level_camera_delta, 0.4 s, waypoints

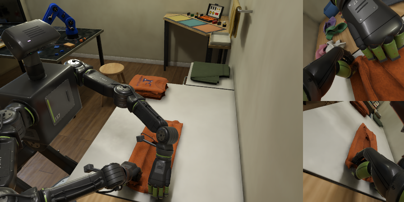R -112 761 551, 1 100 5, 31 -5 95, 4, tips 17 44 119, 21 60 123, 4 65 123, -13 65 122, -28 67 110. L 2 762 518, 0 100 3, 30 -3 95, 5, tips 16 -43 120, 20 -62 123, 4 -64 124, -13 -63 122, -28 -65 109. Base. Camera 776, -1 56 83, 100 2 0

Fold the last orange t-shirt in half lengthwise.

R501501504500500500496t501508497i499492498m500495500r500495500l500495500 L502500506500500500495t501490497i500510498m500507499r500503500l500504500 B500500500
